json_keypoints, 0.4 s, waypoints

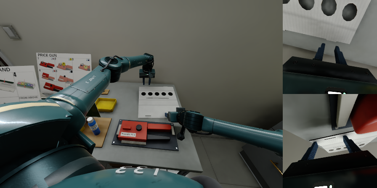R 506 74 878, 61 37 -70, -53 85 0, 84. L 668 356 916, 16 9 -98, -53 85 -1, 32. Base. Head 32 39. Camera 100 45 1319, 66 42 -62, 54 -84 0
{"right": {"points": [433.5, 29.5, 962.4, 533.4, 30.2, 878.1, 479.0, 118.3, 877.9]}, "left": {"points": [648.7, 345.1, 1033.5, 654.0, 378.4, 915.4, 681.8, 334.0, 915.7]}, "base": [0.0, 0.0, 0.000], "head": [0.565, 0.674]}

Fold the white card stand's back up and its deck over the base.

{"right": {"points": [434.7, 31.0, 949.2, 533.0, 28.1, 863.0, 479.2, 117.1, 861.5]}, "left": {"points": [647.9, 344.8, 1000.6, 650.0, 376.0, 881.8, 677.8, 331.6, 882.2]}, "base": [0.0, 0.1, 0.000]}
